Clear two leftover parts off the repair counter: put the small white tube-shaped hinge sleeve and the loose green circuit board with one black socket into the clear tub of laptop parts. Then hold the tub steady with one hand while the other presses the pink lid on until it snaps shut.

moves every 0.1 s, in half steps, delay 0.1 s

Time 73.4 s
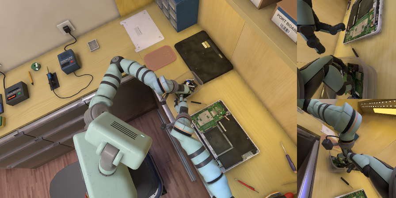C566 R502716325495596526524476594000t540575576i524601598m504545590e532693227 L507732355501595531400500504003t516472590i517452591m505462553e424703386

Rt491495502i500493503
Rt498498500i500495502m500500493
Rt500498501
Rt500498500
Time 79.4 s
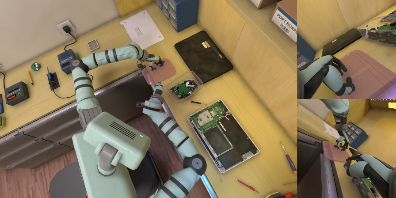C566 R475732355498597526534476591000t527565579i524592602m505534553e511700261 L473740398513595472410500457011t514477590i514444591m505464562e375695382

L491476492t501505503
L478474508t501502501
L464480520t500498498i500500499
L455490526
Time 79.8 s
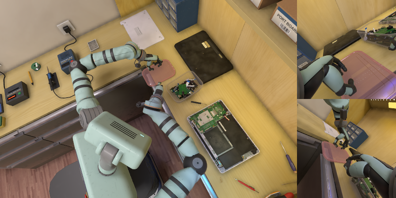C566 R475732355498597526534476591000t527565579i524592602m505534553e511700261 L471737397513595472410500457016t515481593i514443593m505464562e372695380

L456496529
L462498523
L469496518
L482496510
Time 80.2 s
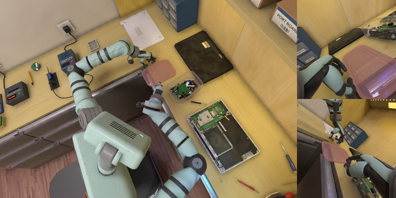C566 R475732355498597526534476591000t527565579i524592602m505534553e511700261 L461736404513595472410500457013t515479591i514443592m505464562e367699377

Lt500499500
hold
hold
hold
R501512503 Lt499503500i500497500
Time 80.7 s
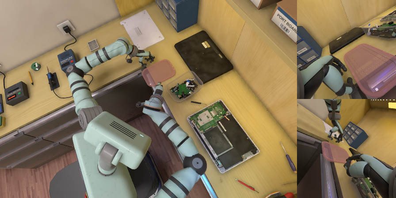C566 R475732355498597526534476591000t527565579i524592602m505534553e511700261 L459736405513595472410500457013t515478591i514443592m505464562e366700377

R503528507 L498498499t499504500i500496500
R505534508 L501508506
R505534508 L503518509
R500530507 L504522505
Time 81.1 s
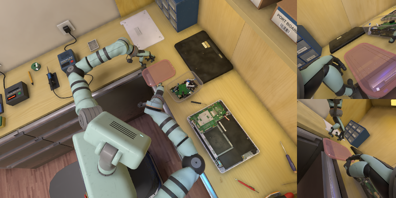C566 R476739357498597526534476591000t527565579i524592602m505534553e510703261 L460738406513595472410500457018t514482591i514440592m505464562e366700377

R498522506 L504520498
R497512505 L503510492
R494500506 L503502488
R493498507 L504500486
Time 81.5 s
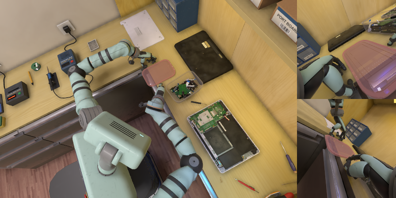C566 R476743359498597526534476591000t527565579i524593602m505534553e508706262 L461742406513595472410500457018t514482590i514440591m505464562e367702377

R495498508 L503498488i499500500
R496496507 L502498489
R496498507 L503498488
hold
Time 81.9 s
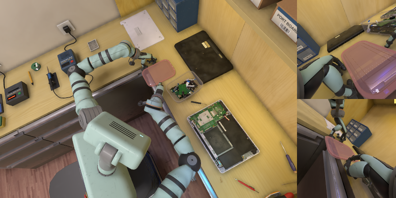C566 R475743361498596526534476591000t527565579i522590603m505534553e506706263 L461742405513595472410500457018t513482590i514439591m505464562e367701377

R497502501500498500500i503505499
Ri504507498 Lt502501501
hold
R497498501 L503496492t503502501i500500501
R498486499i505507498 L504484491
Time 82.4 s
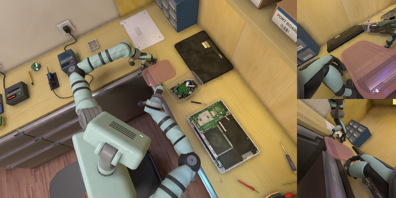C566 R475743361498596528534475591000t527565579i520587604m505534553e506706263 L462742404513595472410500457018t512481590i514439591m505464562e367701377

R501472498e504476505 L505470489
R500460496i507511496 L506458487
R502452494i507512495 L506452487
R502450494i508513494 L507452485t504501500
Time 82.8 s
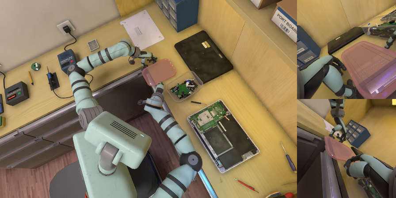C566 R476738361498596527534475591000t527565579i520586604m505534553e507703264 L463737404513595472410500457018t513482590i514440592m505464562e367699378

R503452492i508513494 L508454484i500499500
R506456490i509514494 L512456481501500498500
R510458488500496500500i509514494 L516458479t504501501
R518462483i510514494 L520464472500498500500i500498500
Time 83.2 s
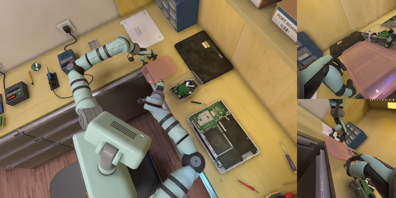C566 R477729359499596527534476591000t527565579i521587603m505534553e510698262 L464728402514595472410500457018t513482590i514440591m505464562e368695379

R523468479500494500500i511515493 L525470468
R526476474i511515493 L530476465500498500500
R529484473500494500500i512514493 L532482461500496500500
R531490474500492500500i512515492 L530488460t505502501
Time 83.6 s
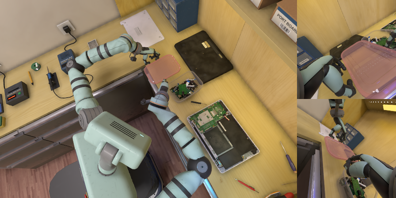C566 R482723355498596527533475591000t527565579i522589603m505534553e515695257 L468722398514595473411500455018t513482590i514439591m505464562e371691380

R530494472499492502500 L530494460501498498500
R530496472497492501500i512516491 L533496459501496498500i499499501
R530496472498492499500i512516491e523498467 L534496458500496500500t506502501
R530496472500492500500e522498466 L534494458498498499500
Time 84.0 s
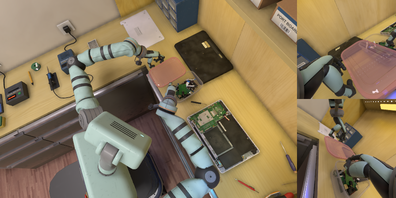C566 R491722348497596526530476592000t527565579i523590603m505534553e521695250 L476721391515595474412500452018t513482590i514439591m505464562e375686381

R529496473500492500500i512516491 L533496459498496499500
R531496474500492500500 L531496458
R529496473i512516490 L533496457501498498500
R526498474500492500500i513516490 L534496458501498498500t507502501i500498501
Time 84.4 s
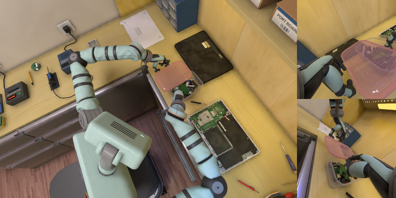C566 R498722342497596527528475593000t527565579i524591602m505534553e526695241 L482721385515595473413500450018t513482590i514439591m505464562e380679383

R525502476 L532500461500498500500
R521504478 L529500462500498500500
R518504479497494501500i513516490 L527502465
R517504480i513515491 L527504465
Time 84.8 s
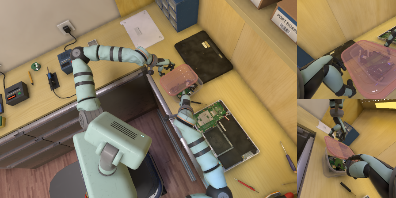C566 R506723336496596527526475593000t527565579i524591602m505534553e529697233 L488722379516595474414500448018t513482590i514440591m505464562e387672383

R516506482i513515491 L526504467t507502502
R514506483 L525504468t507502502
R509504487 L520504472
R500502493i513515491 L513500480t508502501
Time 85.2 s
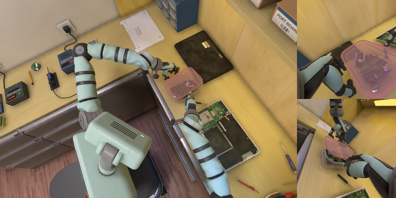C566 R513725331496596526526476593000t527565579i524592602m505534553e531698227 L494724374516595474415500448018t513482591i514440591m505464562e395665381

hold
L503494488
Ri513513491
Ri514512491
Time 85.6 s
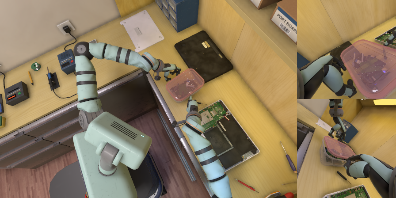C566 R514725330496596526526476593000t527565579i523594602m505534553e532698226 L495725372516595474415500448018t514482591i514440591m505464562e397663381

R485502502502496501500i514512492 L501498487500502500500
R480506501502498501500 L500500488502504501500
R480508501502498501500i514513491 L500502488501504503500
R482510503499498502500i515514490 L502504489501504503500t508502500
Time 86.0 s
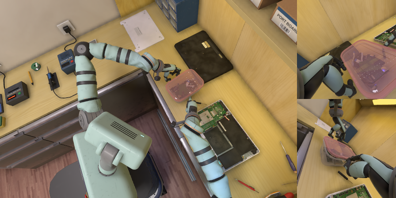C566 R513727329496596527528475593000t527565579i523592603m505534553e532700226 L495725372515596474414500449018t514482591i514440591m505464562e397663381

R486510503 L502506489
R489508502i515515489 L503506488
L503502488t507501500i499497501
Ri514511491
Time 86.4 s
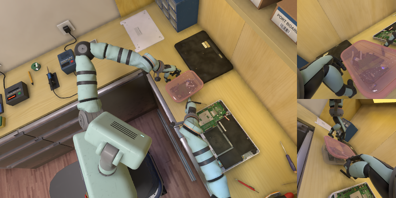C566 R512729329495596527530476592000t527565579i524593603m505534553e531701226 L495728372513596474413499450019t514483590i514440591m505464562e398662381

Ri515514489
Ri514510491 Lt507501501
Ri515514488
Ri516514488
Ri516514487 Li499497502
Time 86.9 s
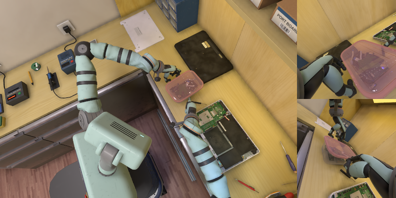C566 R512729329495596527530475592000t527565579i524593603m505534553e531702226 L495728372514596474413499450019t514482590i514439591m505464562e398662381

Lt507503501i499495502
R492496502i515511489 L502496489i499494502
R493496496i515512490 L500496493
R497496491 L499496494t508504501
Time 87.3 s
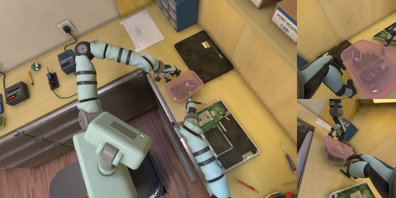C566 R512729329495596527530475592000t527565579i525594599m505534553e531702225 L495728372514596474413499451020t514483590i513438592m505464562e398662381

R500496488i512510493 L498496496
R501498487i508507496 L498496496i500499500
R501498487i509504497 L499494497t506501500i500501499
R503498485i503502499 L498494499t500497499i501503498
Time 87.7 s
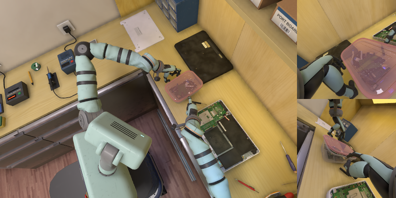C566 R513729327495596527529475593000t527565579i533601595m505534553e532702223 L495728373513596474413499451025t515486591i513434593m505464562e397663381

R500496486499496497500i501500501 L496492500t497493498i501506497m500500498
R486492484500494493500i498496504 L491480506t497490498i502509497m500500497
R470488483498490485500i490492507 L490466512t498491498i501508498
R452484479498486477500i490492506 L495458508502502497500t499503501i500497502m500500502
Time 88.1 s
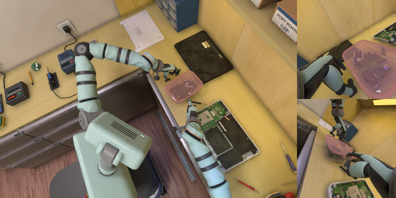C566 R513729324496596527526475593000t527565579i536603594m505534553e532701220 L494727373513596474413499451019t515482590i514439590m505463561e396664381

R441482474498484470500i492493504 L506460499505504496500i499494502
R440484476497484467500i496495502 L530472476507504493500
R444488483497482467500 L549486458509508489500
R453492499497482467500i499499501 L555496447511510490500e570454480
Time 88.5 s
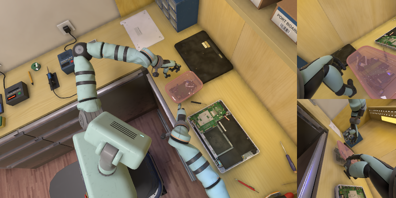C566 R502726319514596526509473596000t527565579i525593601m505534553e532698223 L496719374516596477412504452020t514483591i514438591m505464562e396663381

R461496513497482467500 L555498447511508490500
R468500527496482469500e487486546 L545498455508508491500
R473506535496482469500e483488549 L533496464505506492500
R476508537497482467500e481494547 L516496479
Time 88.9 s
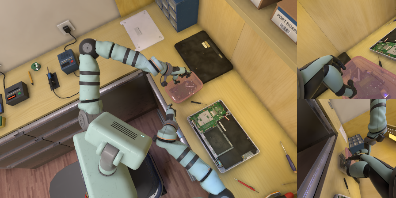C566 R494726322534590527490475596000t527565579i525592602m505534553e530695232 L508719364521596483410513459021t514483591i514437591m505463562e409654377

R480508539500482467500e481498545
R481508540499482468500 L499496497
R481506540499482468500 L499496497501502498500
R481506538499482468500
